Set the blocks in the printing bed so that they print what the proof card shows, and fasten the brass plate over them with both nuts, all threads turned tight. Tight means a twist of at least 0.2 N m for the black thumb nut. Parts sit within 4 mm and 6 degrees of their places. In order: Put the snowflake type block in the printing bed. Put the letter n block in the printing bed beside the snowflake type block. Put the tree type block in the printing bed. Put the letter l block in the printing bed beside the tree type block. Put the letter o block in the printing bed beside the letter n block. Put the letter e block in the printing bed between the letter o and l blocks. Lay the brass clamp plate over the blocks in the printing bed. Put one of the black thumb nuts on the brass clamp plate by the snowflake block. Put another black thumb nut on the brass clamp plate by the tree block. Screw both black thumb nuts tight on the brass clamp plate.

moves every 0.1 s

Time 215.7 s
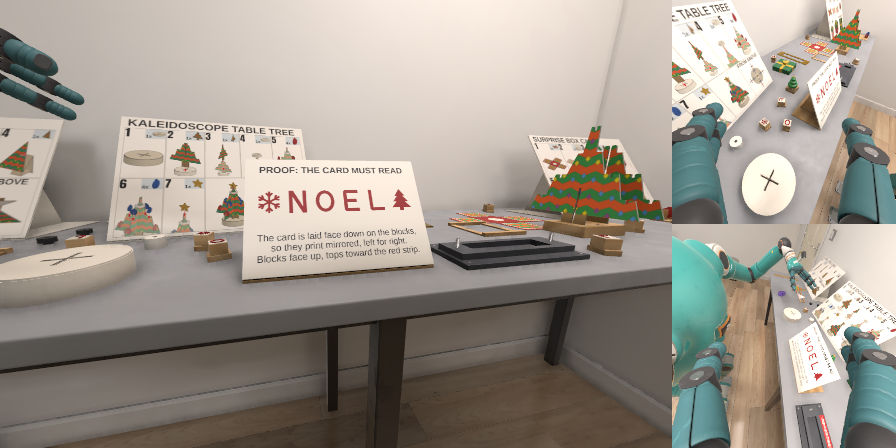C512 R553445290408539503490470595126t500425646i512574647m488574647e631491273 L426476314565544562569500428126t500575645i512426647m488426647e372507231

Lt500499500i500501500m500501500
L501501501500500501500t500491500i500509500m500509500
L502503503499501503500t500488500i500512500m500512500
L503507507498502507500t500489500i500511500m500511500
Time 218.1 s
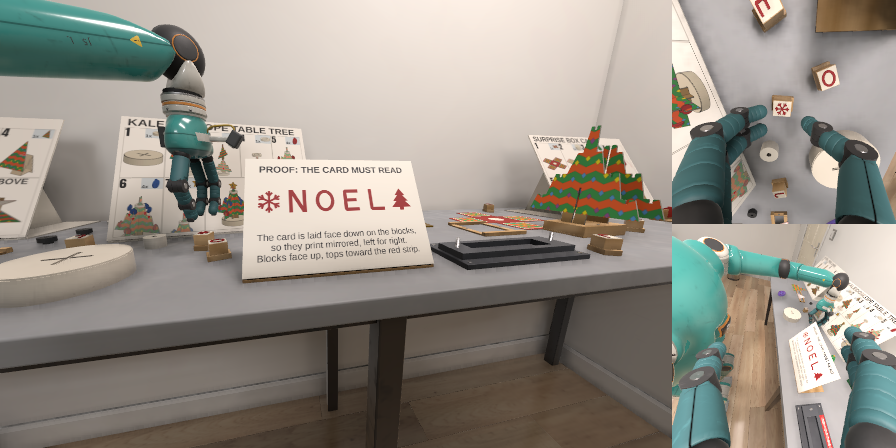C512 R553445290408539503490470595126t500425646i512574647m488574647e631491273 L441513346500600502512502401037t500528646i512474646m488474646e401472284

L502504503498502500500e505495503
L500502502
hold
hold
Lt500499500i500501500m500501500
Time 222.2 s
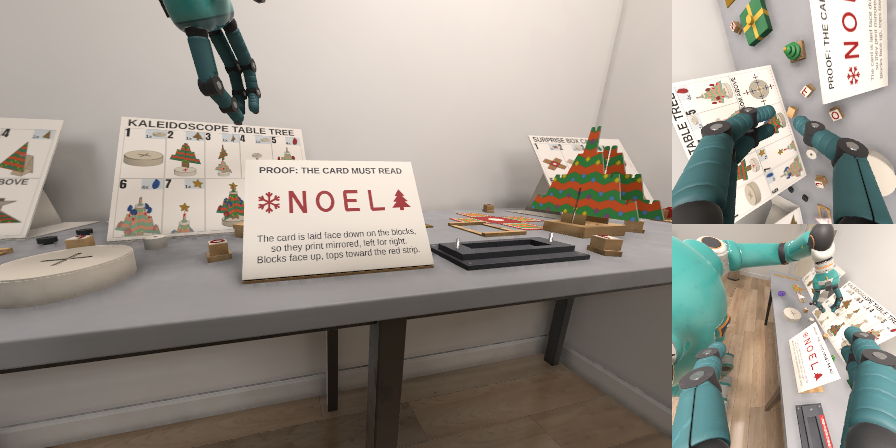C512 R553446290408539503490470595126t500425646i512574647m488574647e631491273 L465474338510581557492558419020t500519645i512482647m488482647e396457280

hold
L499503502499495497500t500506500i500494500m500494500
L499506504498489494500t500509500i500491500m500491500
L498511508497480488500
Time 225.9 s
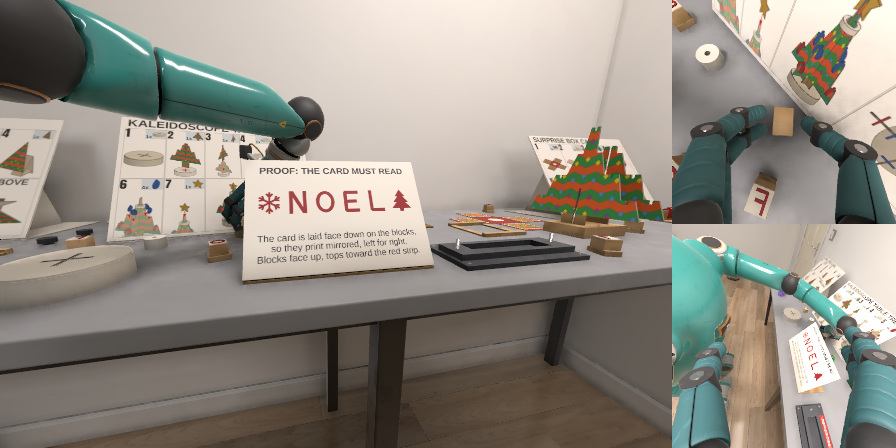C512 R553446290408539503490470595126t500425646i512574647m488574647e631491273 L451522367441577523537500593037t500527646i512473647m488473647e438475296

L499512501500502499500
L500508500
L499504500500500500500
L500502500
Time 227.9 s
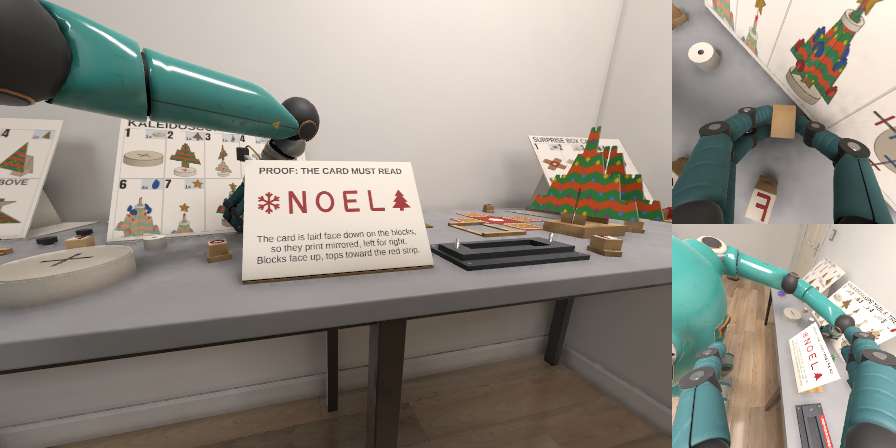C512 R553446290408539503490470595126t500425646i512574647m488574647e631491273 L451520367445579526539497592020t500518644i512481646m488481646e433474296

L496479496510502478500
L496487494513503470500
L494491491514502465500
L494493489512500464500
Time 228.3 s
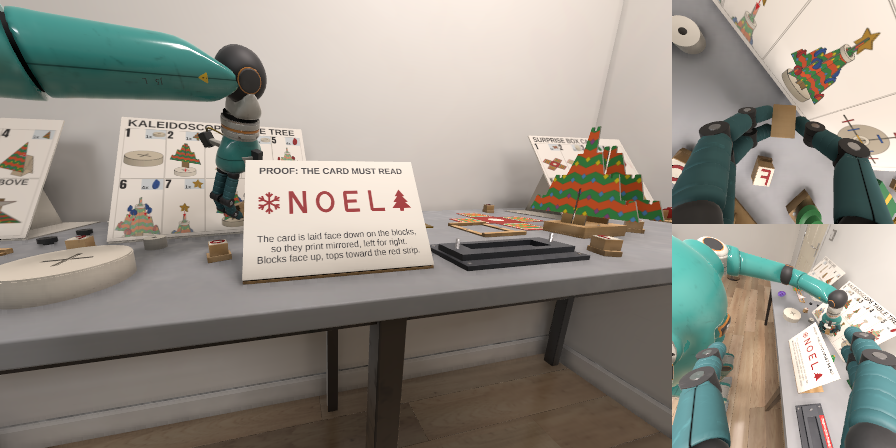C512 R553446290408539503490470595126t500425646i512574647m488574647e631491273 L451514365474588541537470588020t500518644i512481646m488481646e409476288

L494498488501496464500
L494504488488495465500
L494509492479497468500
L495513496476500470500
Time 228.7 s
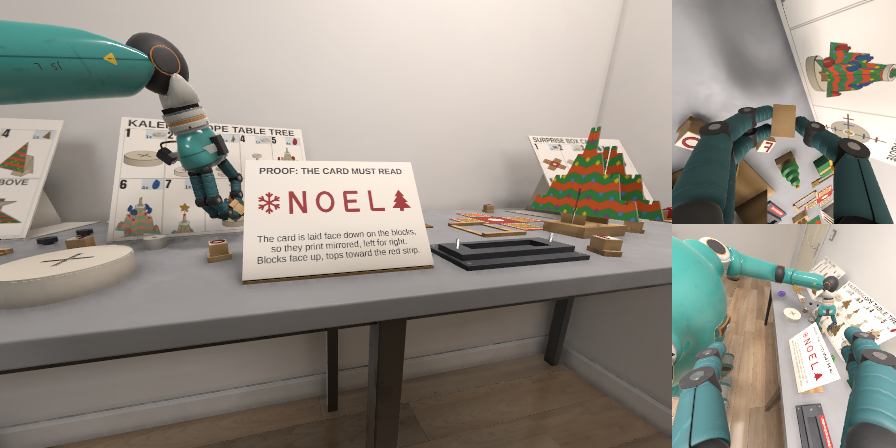C512 R553446290408539503490470595126t500425646i512574647m488574647e631491273 L449515360524591533510464593020t500518644i512481646m488481646e396483280

L497514498476502473500
L497513498478503477500
L498510498482502482500
L499507499488501488500
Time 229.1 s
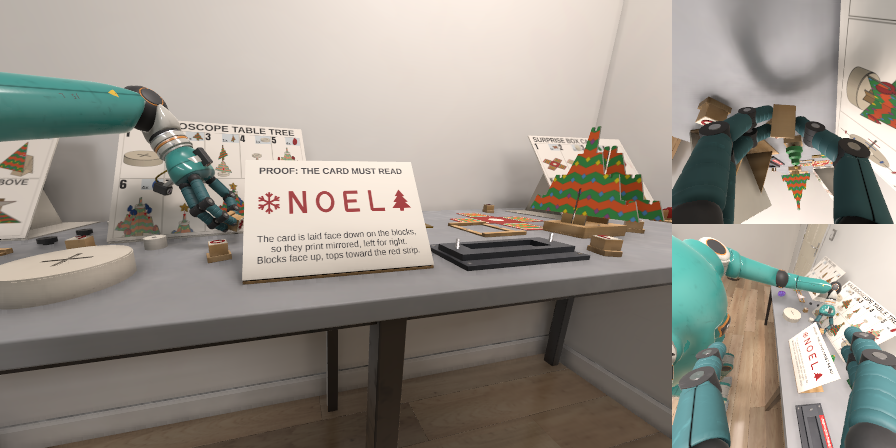C512 R553446290408539503490470595126t500425646i512574647m488574647e631491273 L448520358557582503505493600020t500518644i512481646m488481646e404486284

L499504499493501493500
L499502499496501497500
L500501500
L501501500500500500500
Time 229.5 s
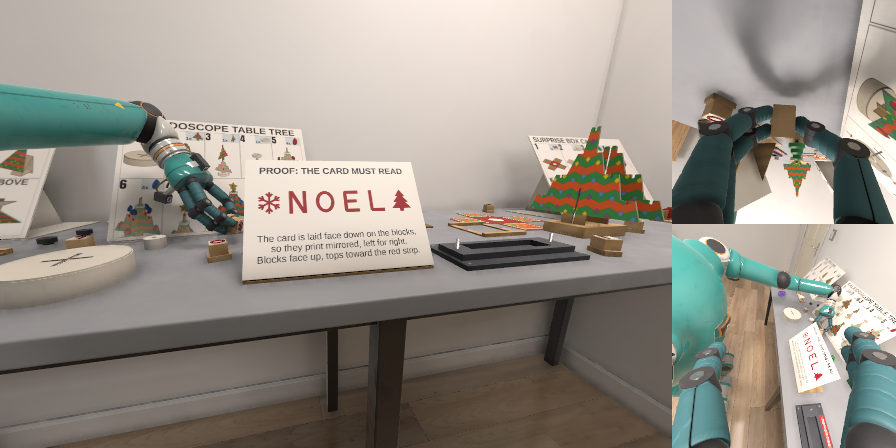C512 R553446290408539503490470595126t500425646i512574647m488574647e631491273 L448521358562578496506500600020t500518644i512481646m488481646e407485286

L500500500
hold
hold
hold
L500504500499500500500
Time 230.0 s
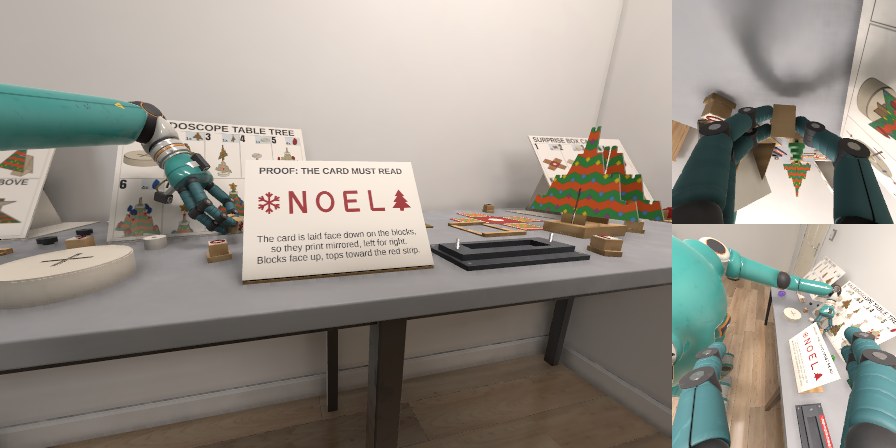C512 R553446290408539503490470595126t500425646i512574647m488574647e631491273 L448521358562578496506500600020t500518644i512481646m488481646e407486286

L500508500498500501500
L501510500498501501500
L501508500498501501500
L500506500
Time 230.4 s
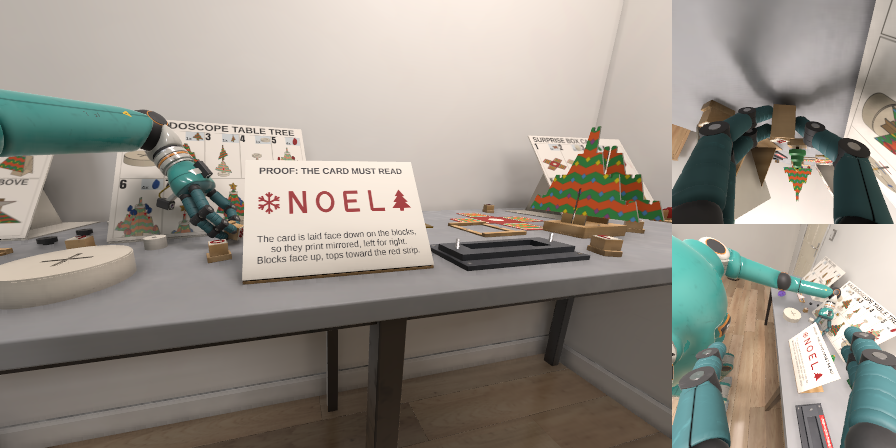C512 R553446290408539503490470595126t500425646i512574647m488574647e631491273 L448524358561579493507503600020t500518644i512481646m488481646e409486287

L500505500
L500504500
L500502500t500495499i500504499
Lt500498500i500501500m500501500
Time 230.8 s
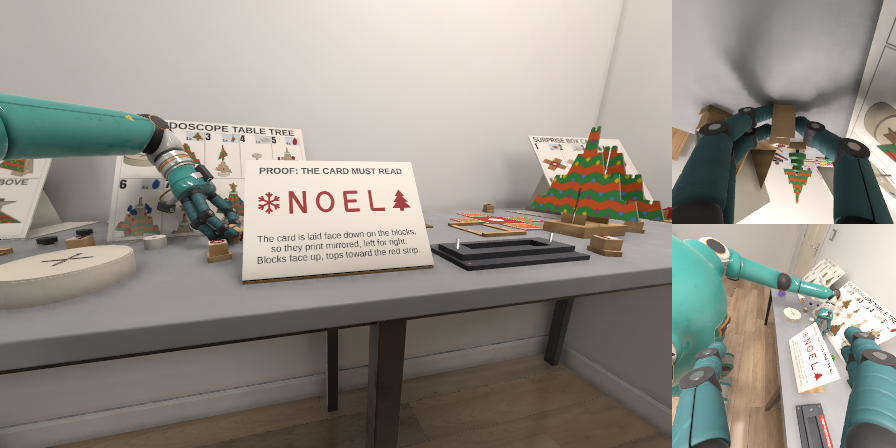C512 R553446290408539503490470595126t500425646i512574647m488574647e631491273 L448526358561579493507503600020t500518644i512481646m488481646e410486287

Lt500501500i500499500m500499500
Lt500502500i500498500m500498500
Lt500504500i500497500m500497500
Lt500504500i500495500m500495500
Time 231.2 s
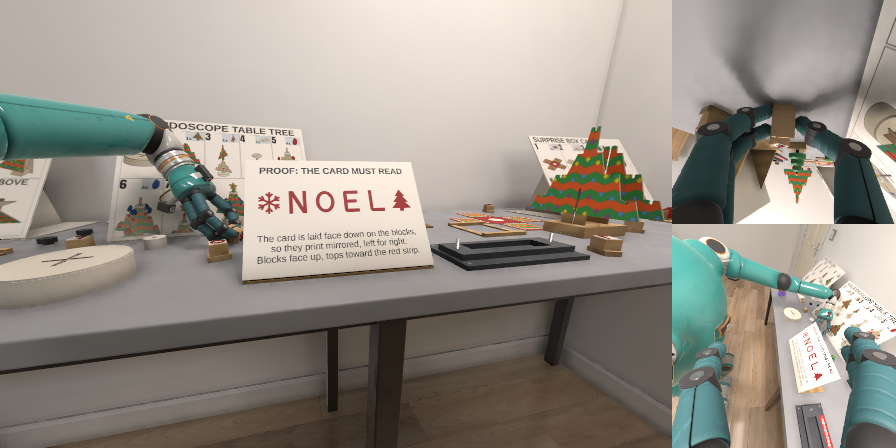C512 R553446290408539503490470595126t500425646i512574647m488574647e631491273 L448526358561579493507503600024t500521645i512479646m488479646e410486287

Lt500506500i500494500m500494500
Lt500506500i500495500m500495500
Lt500504501i500496500
Lt500503501
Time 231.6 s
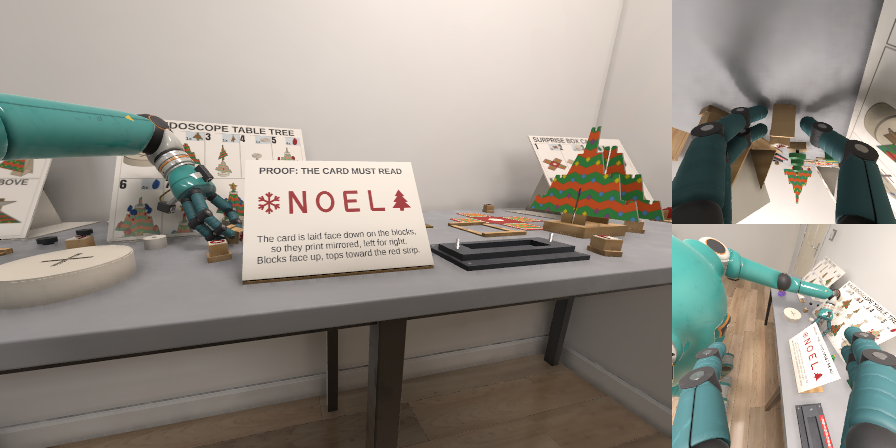C512 R553446290408539503490470595126t500425646i512574647m488574647e631491273 L448526358561579493507503600036t500527645i512474646m488474646e410486287

hold
hold
L500494500t500499500i500501500
L500487501
L501475502504502502500
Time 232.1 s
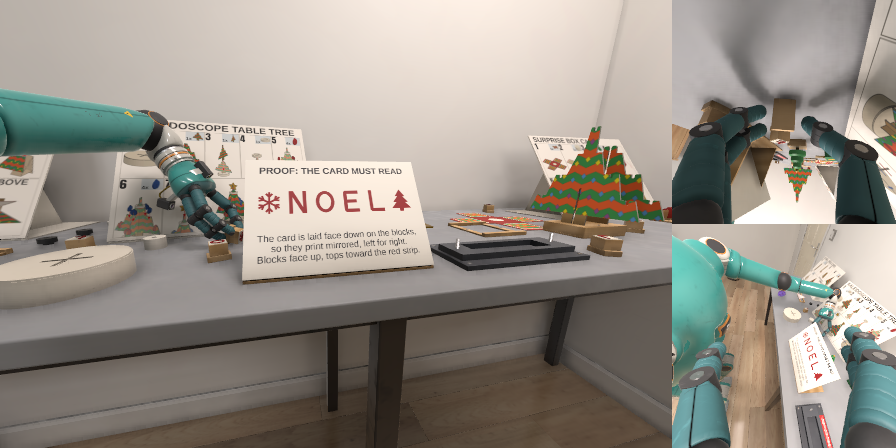C512 R553446290408539503490470595126t500425646i512574647m488574647e631491273 L448523358561579493507503600038t500528646i512473646m488473646e410485287

L502469504510506505500
L503473509521513511500
L505483514530519518500e491495496
L506488516533523522500e492496496
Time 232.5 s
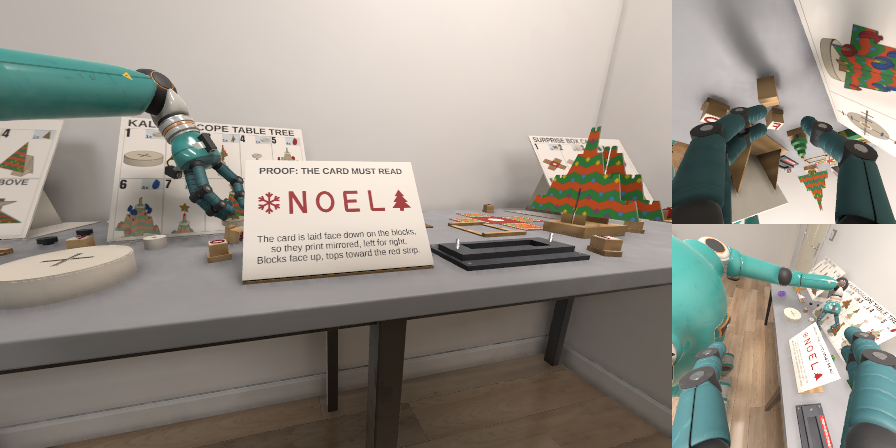C512 R553446290408539503490470595126t500425646i512574647m488574647e631491273 L449513361551586504521483596037t500527646i512473646m488473646e406480286

L506490516532525524500
L506491514530528526500
L506493513527530528500
L507494511522534529500
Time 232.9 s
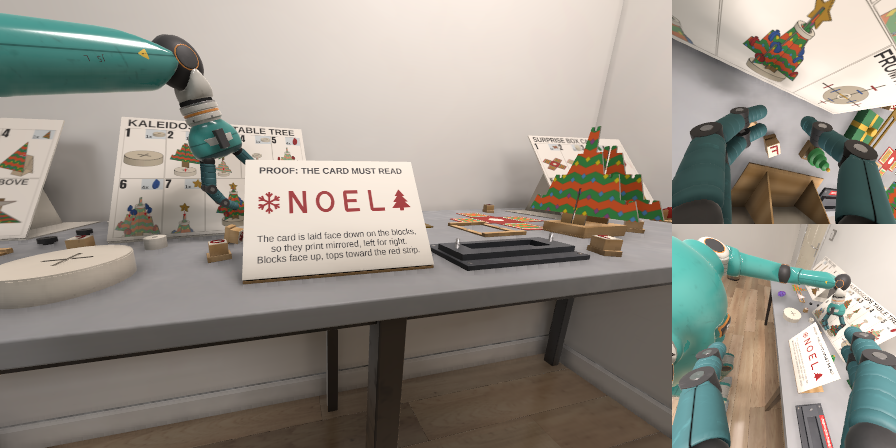C512 R553446290408539503490470595126t500425646i512574647m488574647e631491273 L451509368523592532566461564037t500527646i512473646m488473646e404477286

L507495509518537531500
L506497506513539531500
L505498503508541531500
L505500499502542531500
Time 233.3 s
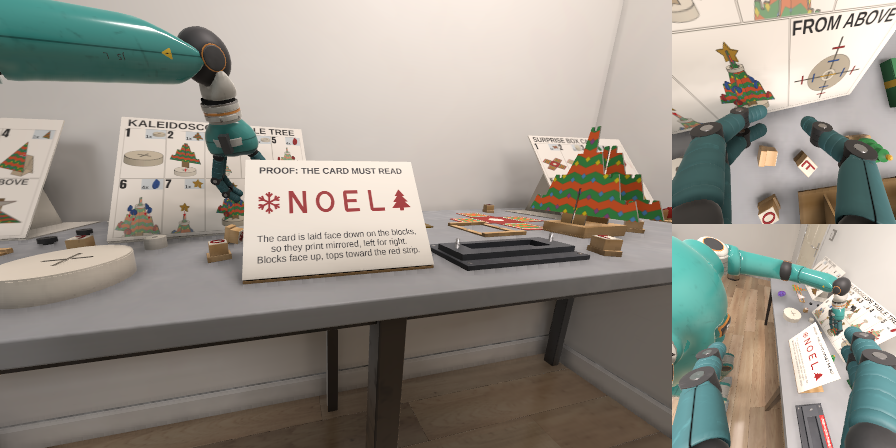C512 R553446290408539503490470595126t500425646i512574647m488574647e631491273 L453507372502588548600498500037t500527646i512473646m488473646e406472287

L506502496496541532500
L506504494491539533500
L506505491487536534500
L505506489482533535500
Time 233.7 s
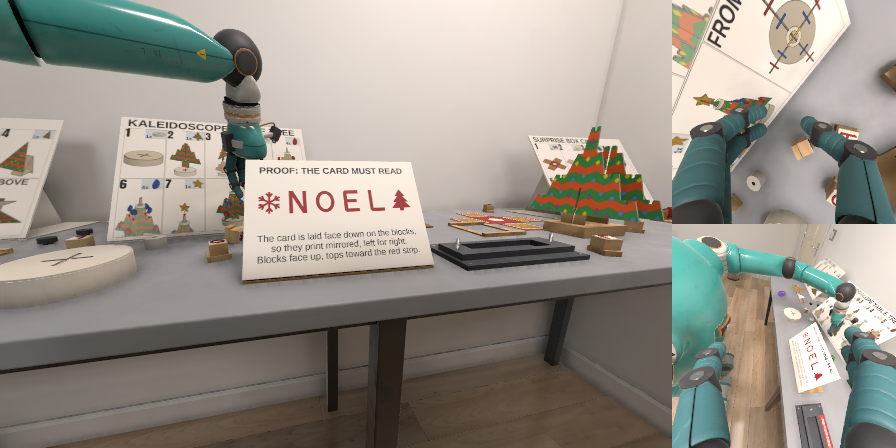C512 R553446290408539503490470595126t500425646i512574647m488574647e631491273 L455509369483590540573539444037t500527646i512473646m488473646e415465291

L505507487479529534500
L505508486475527533500
L504509485473524532500
L504509486472521529500
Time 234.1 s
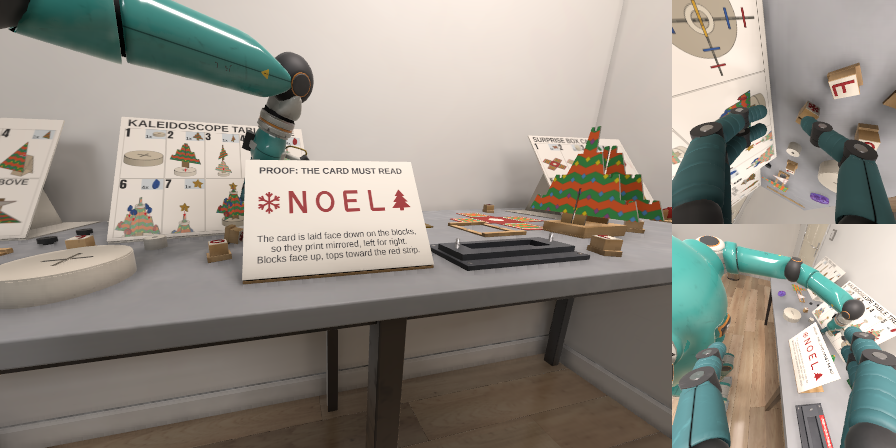C512 R553446290408539503490470595126t500425646i512574647m488574647e631491273 L456511364456587524528538412037t500527646i512473646m488473646e434461296

L504509486473517526500
L503506489478513520500e541505499
L502504492484509514500e531502498
L501502496490504507500e521500497
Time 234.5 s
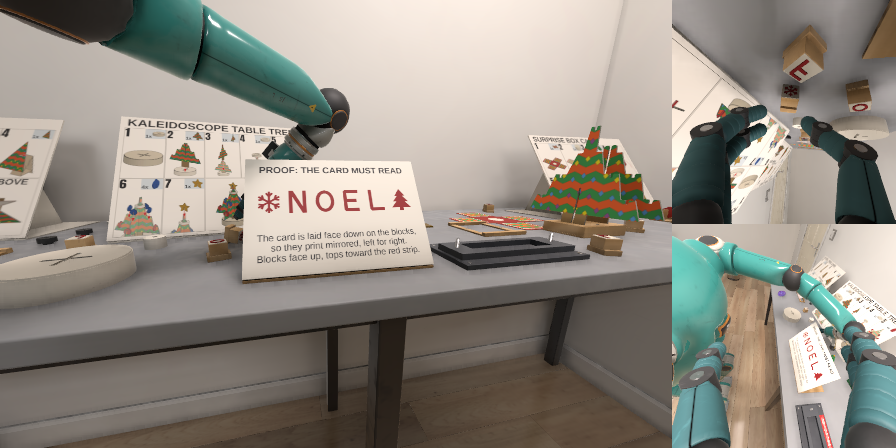C512 R553446290408539503490470595126t500425646i512574647m488574647e631491273 L457514358430571506496505400037t500527646i512474646m488473646e452463296

L501502498495502503500
L500501499498501502500
hold
hold
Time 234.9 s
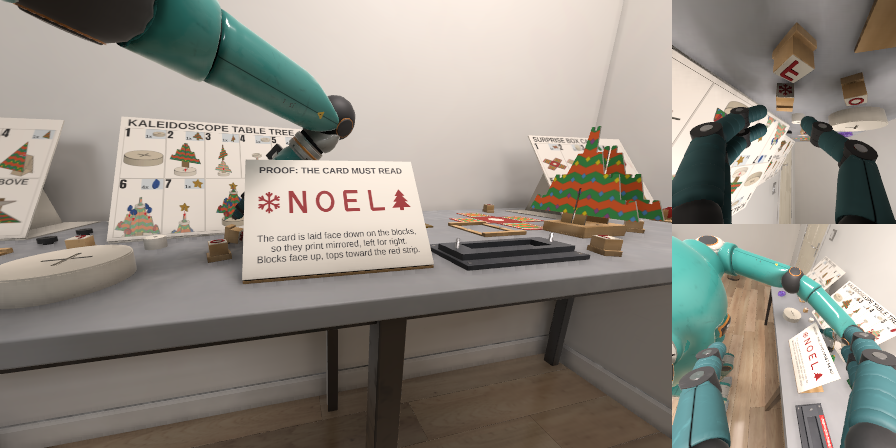C512 R553446290408539503490470595126t500425646i512574647m488574647e631491273 L457515357428569504494500400037t500527646i512474646m488473646e456464296

hold
hold
L498503500500500499500
L495507500
L492510500500500499500
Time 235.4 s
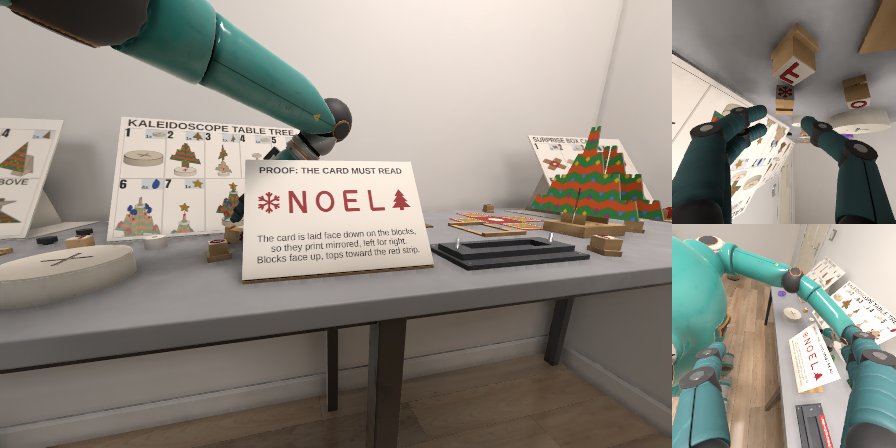C512 R553446290408539503490470595126t500425646i512574647m488574647e631491273 L456517357428569504494500400037t500527646i512474646m488473646e454464296

L490512500500499499500
L491514500
L493515500500500499500
L496514500500500499500
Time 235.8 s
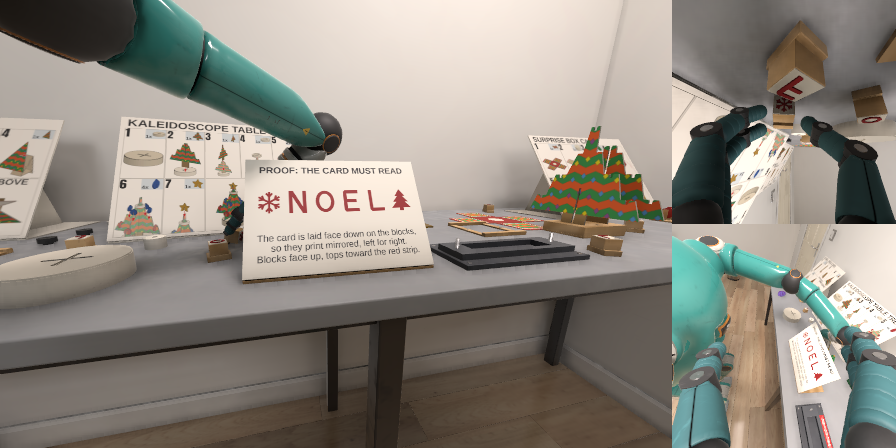C512 R553446290408539503490470595126t500425646i512574647m488574647e631491273 L452523357429570504495500400037t500527646i512474646m488473646e450467296

L498511500
L500508500
hold
L500502500
Lt500496500i500504500m500504500
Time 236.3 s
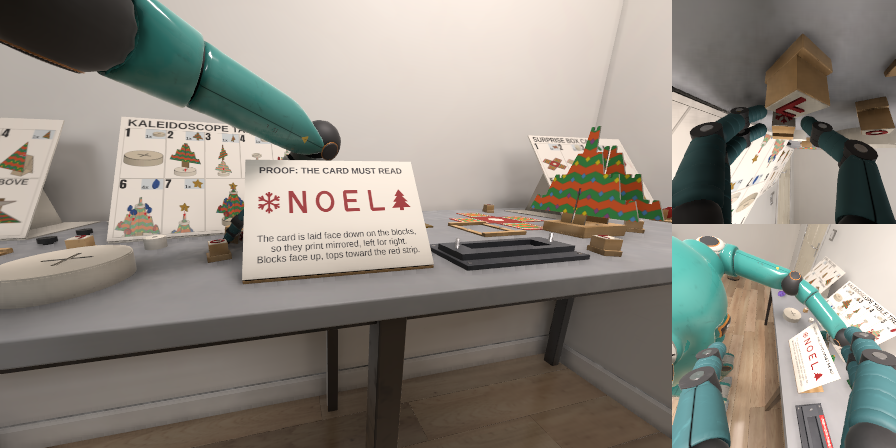C512 R553446290408539503490470595126t500425646i512574647m488574647e631491273 L452525357429571504495500400037t500527646i512474646m488473646e450468296

Lt500489500i500511500m500511500
Lt500496499i500502500m500502500
Lt500493498i500506499m500505499
Lt500491497i500508498m500507498
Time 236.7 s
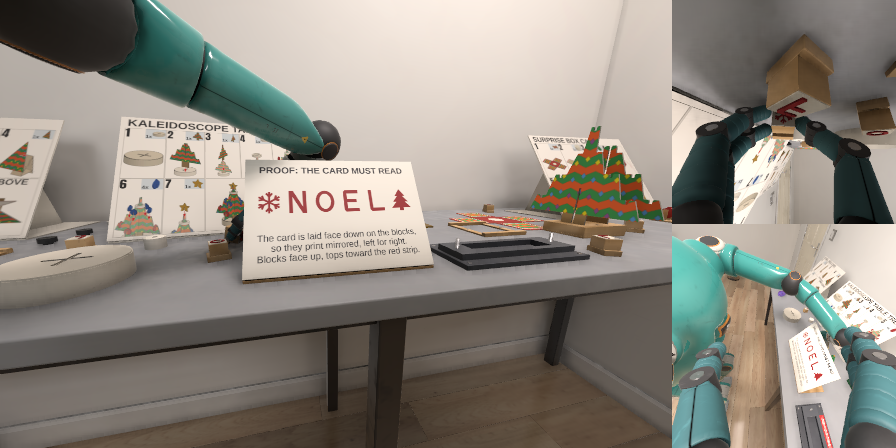C512 R553446290408539503490470595126t500425646i512574647m488574647e631491273 L452525357429571504495501400025t500521645i512478646m488479646e450468296

hold
hold
hold
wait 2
L500495499
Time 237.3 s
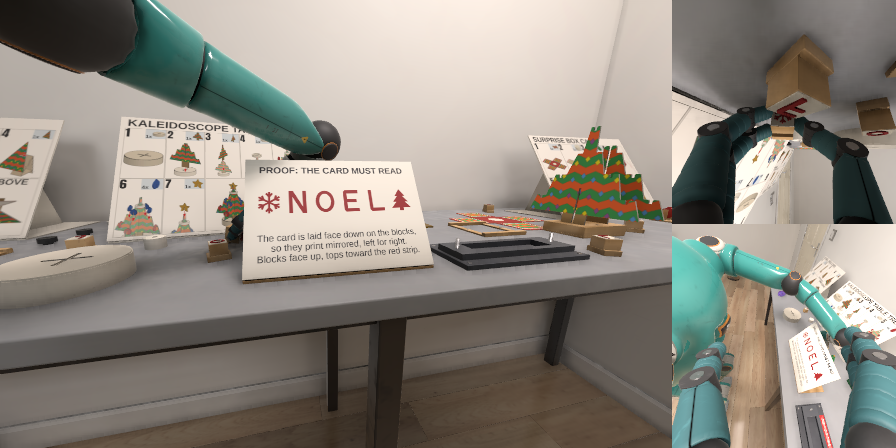C512 R553446290408539503490470595126t500425646i512574647m488574647e631491273 L452525357429571504495501400020t500518645i512480646m488481646e450468296

L500488499500500499500
L499477500503500495500t500495498i500505499m500504499
L498469500507501490500t500496499i500504499m500503499
L497469500513502481500
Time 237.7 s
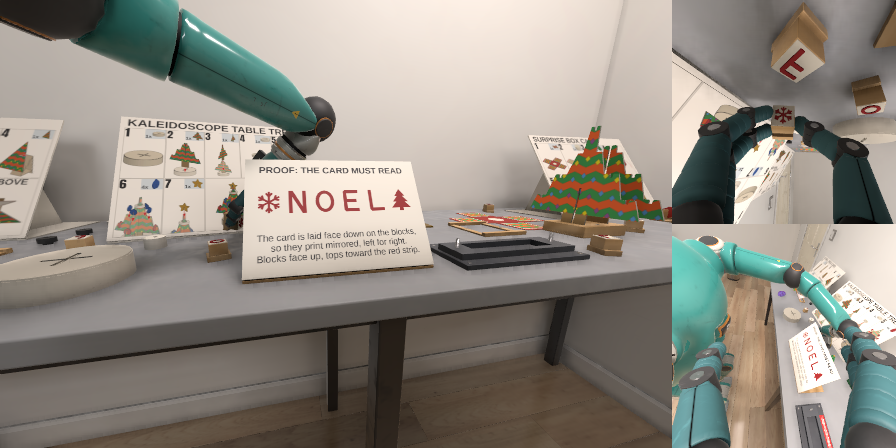C512 R553446290408539503490470595126t500425646i512574647m488574647e631491273 L452517357435575508494506400020t500518645i512480646m488481646e442461296

L496474498518502474500t500495498i500505499m500504499
L495477497520502470500t500494498
L495477498521501468500t500493498i500506499m500505499
L495479498520499466500i500506498
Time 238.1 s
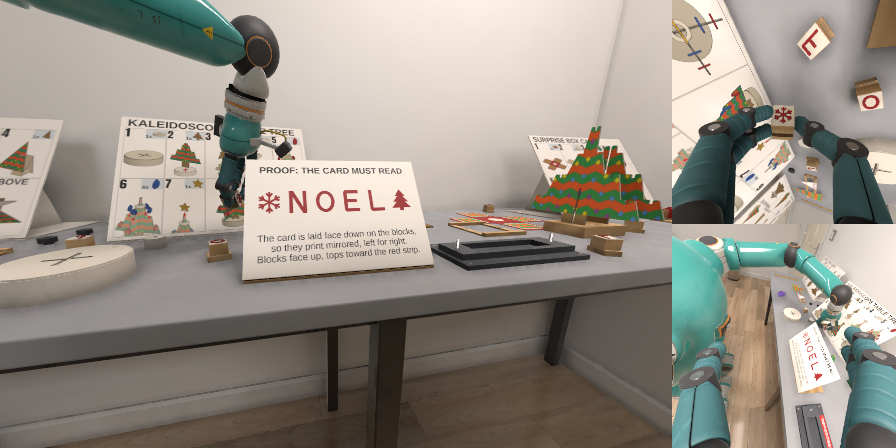C512 R553446290408539503490470595126t500425646i512574647m488574647e631491273 L451506357471589535500537407020t500518645i512481647m488481646e412452288

L494482498518497464500t500493498i500507498m500506499
L493495499511494461500t500492497
L492511500503493459500
L493523501496495459500
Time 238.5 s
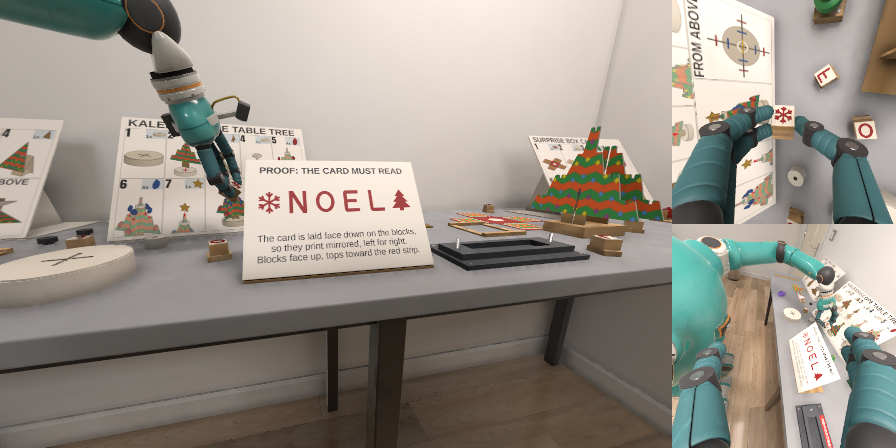C512 R553446290408539503490470595126t500425646i512574647m488574647e631491273 L450503356511586550526546415020t500518645i512481646m488481647e388459273

L493529501493499460500
L494531501493502463500
L494530502493503467500
L495524502494502474500
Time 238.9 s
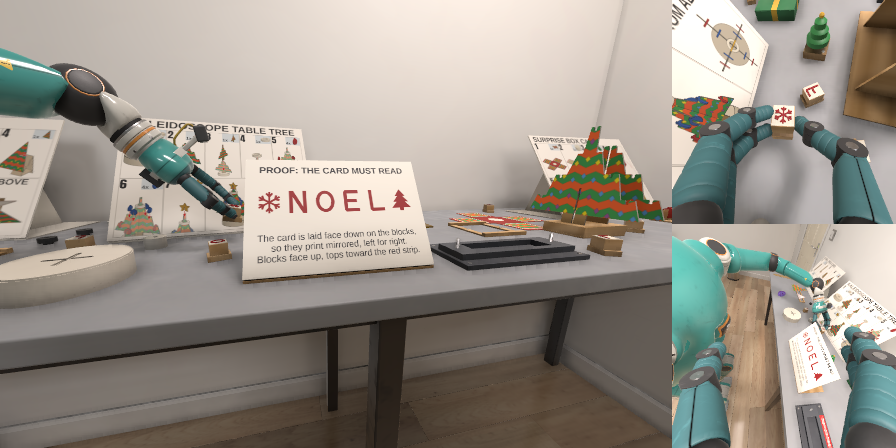C512 R553446290408539503490470595126t500425646i512574647m488574647e631491273 L449514356556571543545517412020t500518645i512481646m488481647e380477265

L497518501496502481500t500495499i500505499m500504499
L499511500498501489500
L499506500499500494500
hold
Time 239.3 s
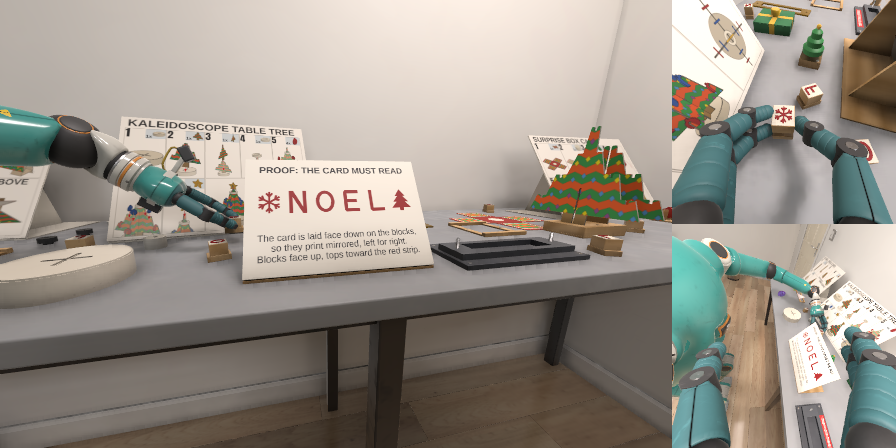C512 R553446290408539503490470595126t500425646i512574647m488574647e631491273 L448520357573557538545501411020t500518645i512481647m488481647e381487264

hold
hold
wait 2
L500504500501500500500
L500508500
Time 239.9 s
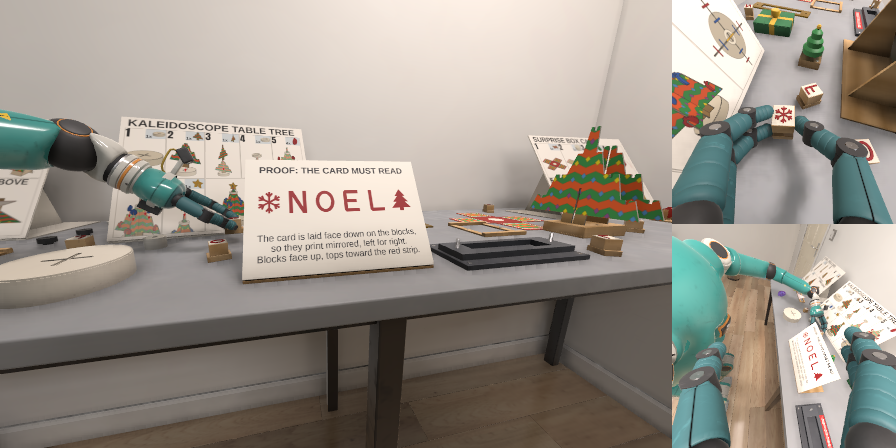C512 R553446290408539503490470595126t500425646i512574647m488574647e631491273 L448521357574556538545500411020t500518645i512481647m488481647e381488263

L500509499501500500500
L499508499501499500500
L500507499
L500505500e500499500
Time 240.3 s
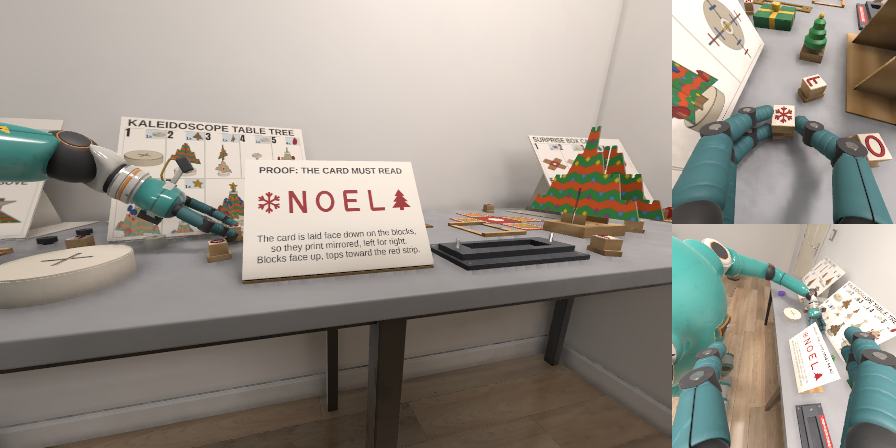C512 R553446290408539503490470595126t500425646i512574647m488574647e631491273 L448525356574555539546501411020t500518645i512481647m488481647e381490262

hold
L500502501t500496498i500503499m500503499
L500502500t500499500i500501500m500501500
Lt500501500i500499500m500499500
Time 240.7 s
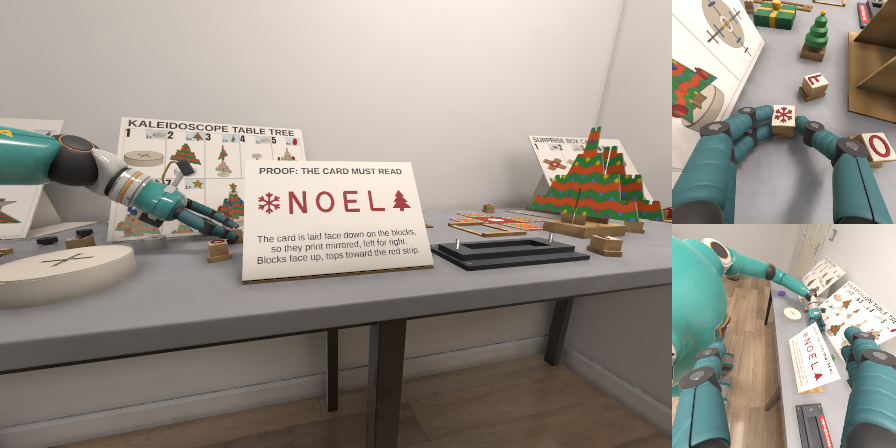C512 R553446290408539503490470595126t500425646i512574647m488574647e631491273 L448526357574555539546502411021t500519645i512481647m488481647e381489263

Lt500502500i500498500m500497500
Lt500503500i500496500m500496500
Lt500504500i500495500m500495500
Lt500508500i500493500m500490501
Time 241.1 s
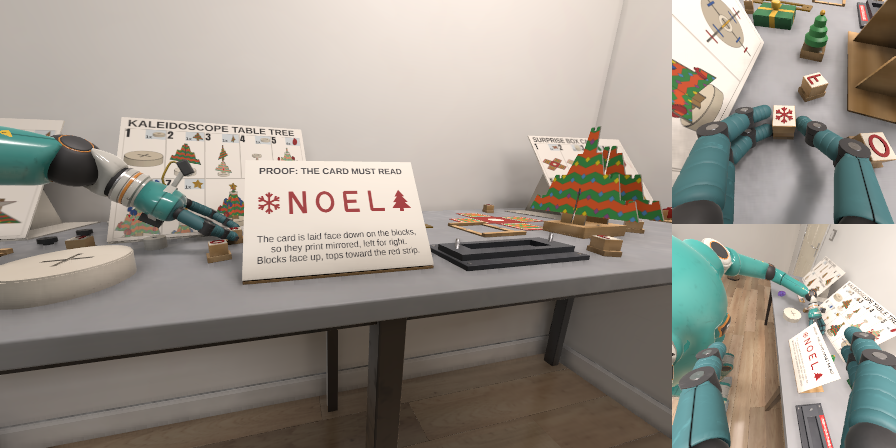C512 R553446290408539503490470595126t500425646i512574647m488574647e631491273 L448526357574555539546502411025t500521646i512478647m488480646e381489263

Li500495500m500489501
Lm500489501
Lm500491501
hold
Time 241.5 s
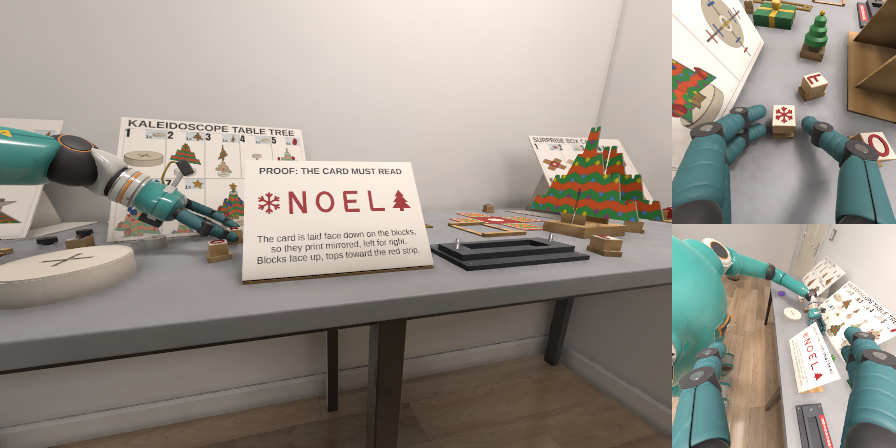C512 R553446290408539503490470595126t500425646i512574647m488574647e631491273 L448526356574555539546502411040t500528646i512472647m488471646e381489263

hold
Lm500496500
Lm500497500
hold
L500500500i500501500m500502501
L500495500t500497499i500503499m500501500
L500489500t500493498i500506498m500504499
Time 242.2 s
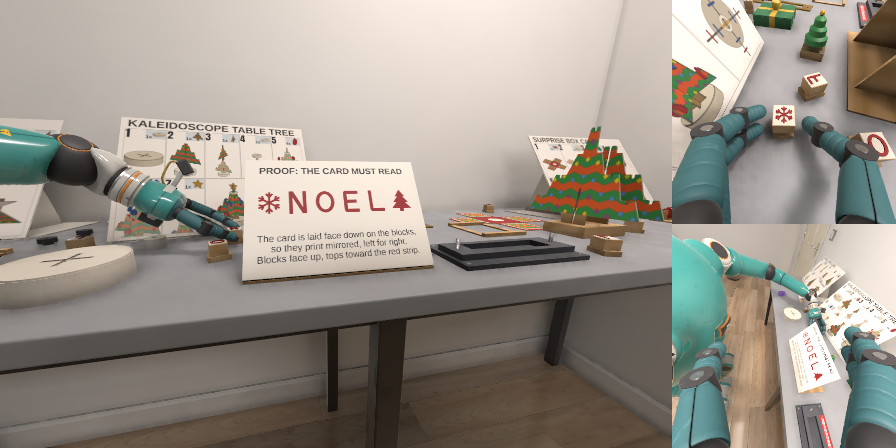C512 R553446290408539503490470595126t500425646i512574647m488574647e631491273 L448525356574555539546501411040t500528645i512473647m488470647e381489263

L500477501499499502500t500499500i500500499m500503500
L501470501495497505500t500502500i500498500
L503475501489491512500t500504501i500497501
L503485500484486518500m500501500
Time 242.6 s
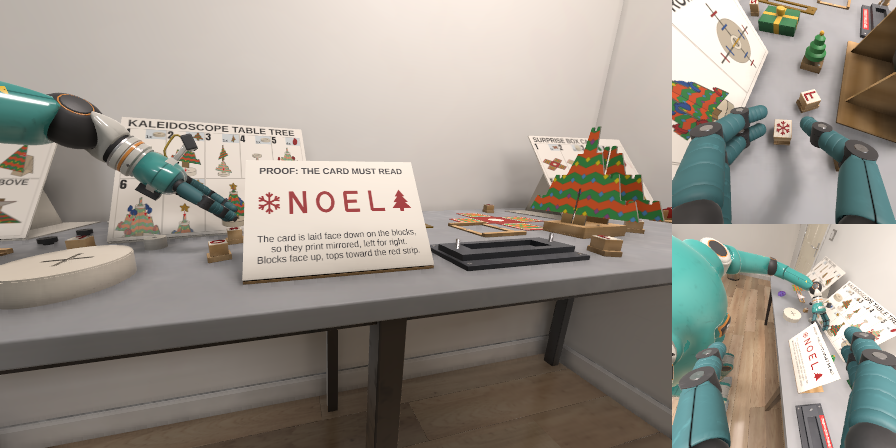C512 R553446290408539503490470595126t500425646i512574647m488574647e631491273 L448516357569561539549499413036t500527645i512474646m488472647e380479265

L503490500483482521500
L503494501483479521500
L504496501484475518500
L503496502485470515500
